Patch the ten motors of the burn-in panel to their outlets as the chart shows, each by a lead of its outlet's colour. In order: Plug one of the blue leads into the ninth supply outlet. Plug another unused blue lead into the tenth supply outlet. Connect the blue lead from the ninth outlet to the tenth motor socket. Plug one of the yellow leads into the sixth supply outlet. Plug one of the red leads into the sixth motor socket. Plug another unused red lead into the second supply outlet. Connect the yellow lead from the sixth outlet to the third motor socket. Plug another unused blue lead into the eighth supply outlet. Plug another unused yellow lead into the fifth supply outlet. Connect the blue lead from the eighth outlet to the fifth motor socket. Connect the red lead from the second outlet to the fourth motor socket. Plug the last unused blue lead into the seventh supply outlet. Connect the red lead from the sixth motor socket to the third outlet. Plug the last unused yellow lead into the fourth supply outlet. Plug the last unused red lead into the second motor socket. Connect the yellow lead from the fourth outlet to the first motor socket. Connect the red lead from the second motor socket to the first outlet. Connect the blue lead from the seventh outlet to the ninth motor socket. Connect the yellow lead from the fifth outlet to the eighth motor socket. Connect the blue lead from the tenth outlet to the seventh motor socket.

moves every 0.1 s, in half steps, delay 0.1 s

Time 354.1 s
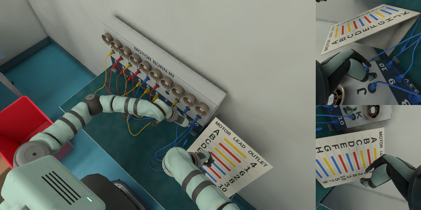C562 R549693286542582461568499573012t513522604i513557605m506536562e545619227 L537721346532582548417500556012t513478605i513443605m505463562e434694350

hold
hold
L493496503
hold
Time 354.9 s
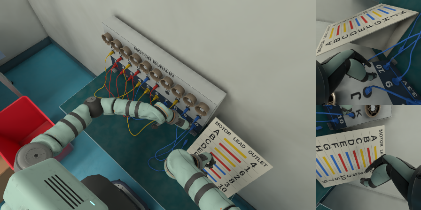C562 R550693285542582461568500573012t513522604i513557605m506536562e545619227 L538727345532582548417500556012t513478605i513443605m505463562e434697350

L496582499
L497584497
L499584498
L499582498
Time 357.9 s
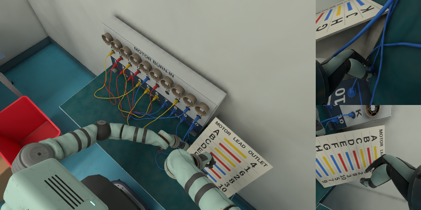C562 R550693285542582461569500573012t513522604i513557605m506536562e545619227 L543765331529582549413500550003t513471605i513448606m505463562e439719331

Lt501487496i502514496m500500498
L498494501m500500497
L493482511t501486496i502514495
L489472522m500500497
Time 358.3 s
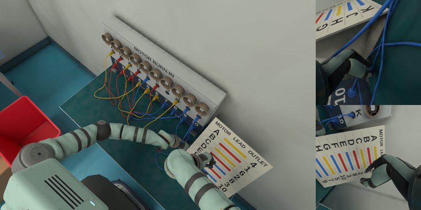C562 R550693285542582461569500573012t513522604i513557605m506536562e545619227 L543765332529582549413500550001t513470605i513450606m506463561e439719331

L480476541
L475480552m500500497
L479462546
L483436535
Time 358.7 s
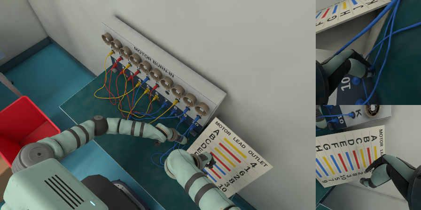C562 R550693285542582461568500573012t513522604i513557605m506536562e545619227 L540761340529582549413500550001t512470605i513450606m506463558e435716337

L490414518t502485495i503515495m500500498
L495396505m500500498
L498390500t502482494i503517494m500500498
L496390499t502480492i502520492m500500498
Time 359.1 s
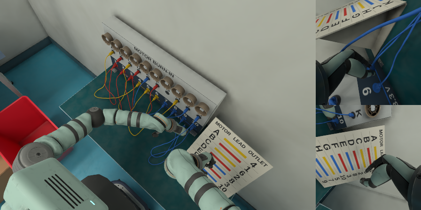C562 R550693285542582461569500573012t513522604i513557605m506536562e545619227 L538743345529582549414500550001t512470605i514450606m506463555e433709344

L475402502500504500500t503478491i503522490
L449416506500508500500t504477490i501524489m500499498
L423448515498512500500t505476489i499525487m500499499
L405478527497514497500t507475489
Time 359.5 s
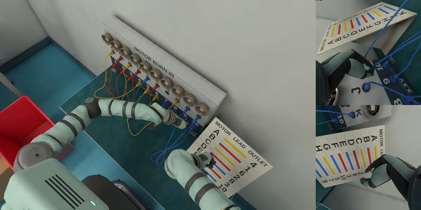C562 R551694285542582461568500573012t513522604i513557605m506536562e545619227 L532722346531582549415500553000t508469605i514450606m506463553e429699351

L405492543494514492500
L418496559489514487500
L441498574486512482500
L462498583482508479500
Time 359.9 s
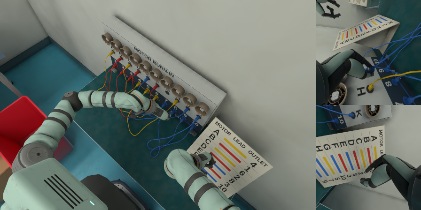C562 R550693285542582461568500573012t513522604i513557605m506536562e545619227 L513719355541582541421508561000t507469604i515451606m506462553e407698357

L475500587482506479500t508478491i503522490
L487504583484504480500t508476490i503524489
L501510564491502488500t509475489i504525488
L513514542495502495500
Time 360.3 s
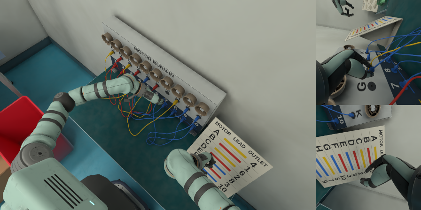C562 R550693285542582461568500573012t513522604i513557605m506536562e545619227 L508720373555579528428528563000t507469604i513451606m506462553e400702356

L510508519
hold
Lt508478491i504522490
L499498498t507484495i502516494
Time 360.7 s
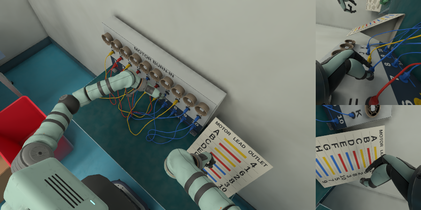C562 R550693285542582461568500573012t513522604i513557605m506536562e545619227 L510722379557578525429531563000t507469604i513451606m506462553e404703355

Lt507487496i502513495
hold
Lt504486495
hold
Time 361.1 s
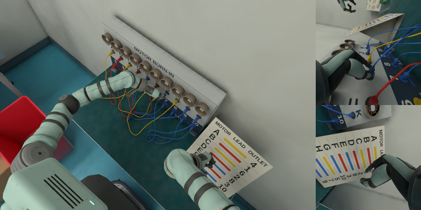C562 R550693285542582461568500573012t513522604i513557605m506536562e545619227 L510722379557578526429531563001t510470605i513450606m506462553e404704355

hold
L499494496500496502500
L499494494497492503500
L500496492495490503500t501486496
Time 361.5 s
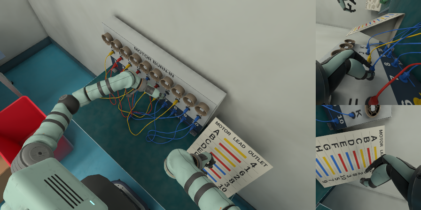C562 R550693285542582461568500573012t513522604i513557605m506536562e545619227 L510722379556579526428531562001t510470605i513450606m506462553e404703355

L501496494493490503500
L501496494495492505500
L499496494495492505500
hold
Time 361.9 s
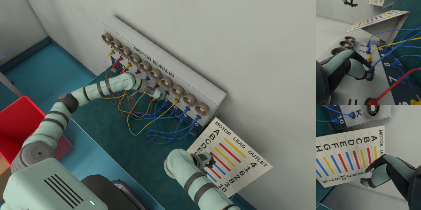C562 R550693285542582461569500573012t513522604i513557605m506536562e545619227 L510722378552581527423531555001t508470605i513451606m506462553e403702356

hold
hold
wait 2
L501496496
hold
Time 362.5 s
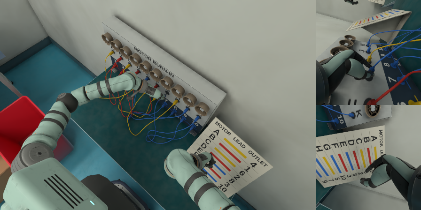C562 R550693285542582461568500573012t513522604i513557605m506536562e545619227 L510722378551582526421531553001t508470605i513451606m506462553e403701356

hold
hold
L500496498500496500500
L500496500500492502500
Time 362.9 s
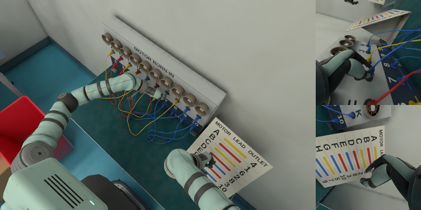C562 R550693285542582461568500573012t513522604i513557605m506536562e545619227 L511722378550582527421531553001t508470605i513451606m506462553e403701356

L500496500498492501500
L502498500498492501500
L502498500498492501500
L502498500498492501500t502485495
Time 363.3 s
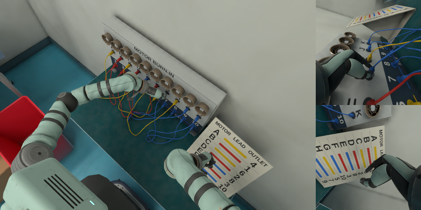C562 R550693285542582461569500573012t513522604i513557605m506536562e545619227 L511722379548583528418531547001t508470605i513451606m506462553e403700356

hold
L500496500
L501496502
L503496503
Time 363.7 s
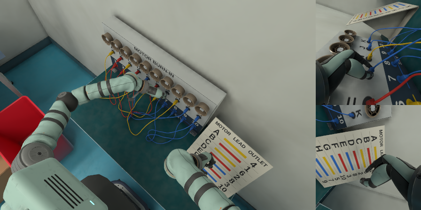C562 R550693285542582461568500573012t513522604i513557605m506536562e545619227 L511722379546584529416531545001t506470604i513451606m506462553e403700357

L503496503
L505496503t504485495i502514495
Lt505482494i503516494
L503498503t505480493i503518493
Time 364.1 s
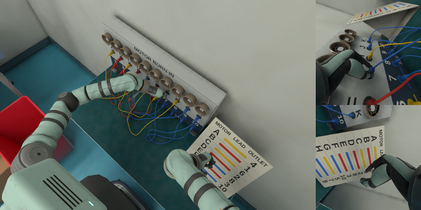C562 R550693285542582461568499573012t513522604i513557605m506536562e545619227 L512722380546584529416531545001t507470605i514452606m506462553e404700357

Lt505477491i503519492
Lt505475490i500520491
Lt508473489i502522490
Lt511473489i504521490
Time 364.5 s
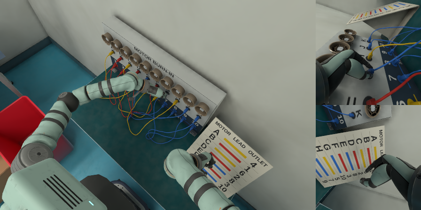C562 R550693285542582461568499573012t513522604i513557605m506536562e545620227 L512722380546584529416531545000t503470604i514454605m506462553e404700357

hold
Lt515475490
Lt515476491i503520489
hold
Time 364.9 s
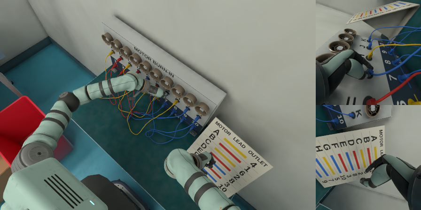C562 R550693285542582461569500573012t513522604i513557605m506536562e545620227 L512723380546584529416531545000t499466602i515456605m506462553e405700357

Lt515481494i502517492
Lt516488498i501510496
Lt515491499i500508497
Lt515490499
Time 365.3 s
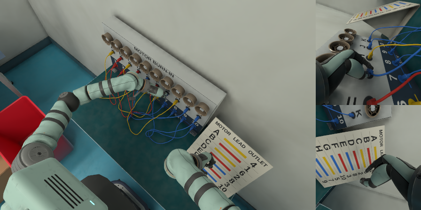C562 R550693285542582461568500573012t513522604i513557605m506536562e545619227 L512722380546584529416531545000t499466602i515456605m506462553e405700357

Lt515488498i501510496
L497496495t515484496i502513494
L492498490t515481495i502516493
L489498487t514485496i501512495
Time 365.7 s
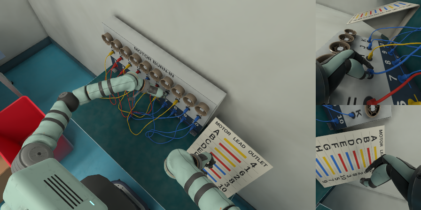C562 R550693285542582461569500573012t513522604i513557605m506536562e545619227 L512722380546584529416531545000t500467603i515456605m506462553e404700357

L489496485t513488498i500509496
L493496488i500510496
L495496495
hold
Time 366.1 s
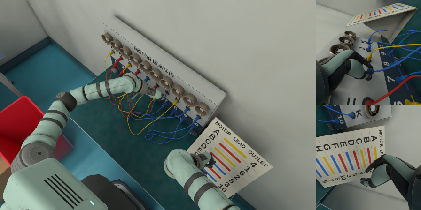C562 R550693285542582461568500573012t513522604i513557605m506536562e545619227 L510722378546584529416531545000t501468604i515454606m506462553e402700357

hold
hold
Lt508486496
Lt507487497i500511496
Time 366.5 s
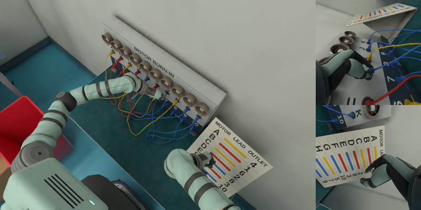C562 R550693285542582461569500573012t513522604i513557605m506536562e545619227 L510722378546584529416531545000t503469604i515453606m506462553e401700357

Lt507488497i500510496
hold
Lt507489497
Li501510497m500500501
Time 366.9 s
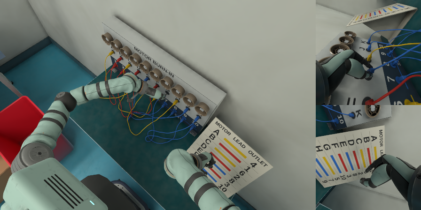C562 R550693285542582461568500573012t513522604i513557605m506536562e545619227 L510722378546584529416531545000t503469604i514452606m506462553e401700357

hold
hold
Lt506490498
hold
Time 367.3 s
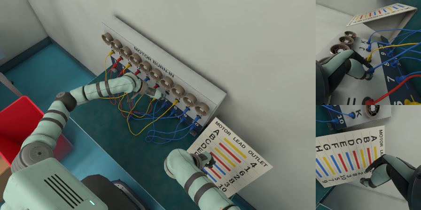C562 R550693285542582461568500573012t513522604i513557605m506536562e545619227 L510722378546584529416531545000t504470604i513452606m506462553e402700357

L496496493m500501501
L483492477i501509497
L484488461503502503500
L507488444512510511500t506487497i502511496
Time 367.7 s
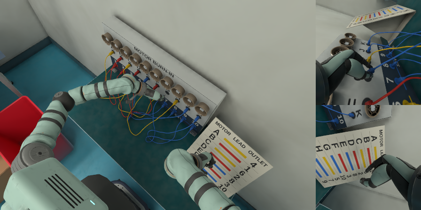C562 R550693285542582461568500573012t513522604i513557605m506536562e545619227 L508722375546584529416530545000t504470605i513452606m506463554e399700357

L530492433519516517500t505486496i502512495m500500499
L541494430523518518500t505485496i503513495m500499499
L541502430523518516500t506486496i502511496
L537514431523518516500t506485496i502512496
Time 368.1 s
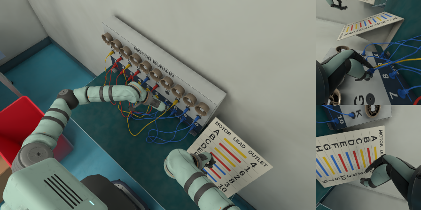C562 R550693285542582461569500573012t513522604i513557605m506536562e545619227 L514721361540584537420513558000t503469604i515453606m506462554e405696358

L528532441520514513500t507490498i499508497m500500499
L517556463511508507500t507490498i499509497
L506572483503504503500t508491498i499508497m500500501
L499578494i501510497
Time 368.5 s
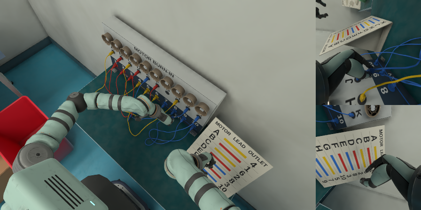C562 R550693285542582461568500573012t513522604i513557605m506536562e545619227 L520731351537582543424500566000t502469604i514452606m506462553e415699356

L498578500i502509497
L498580500
L497576497
L497570497
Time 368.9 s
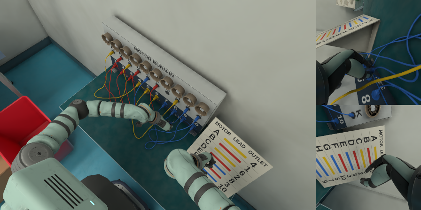C562 R550693285542582461568500573012t513522604i513557605m506536562e545619227 L520749351537582543425500566000t504470604i515452606m506462554e414708351

L499560498i500509497
L498542500t509488497i500510496
L499528498t509489498i500509497
L499522498
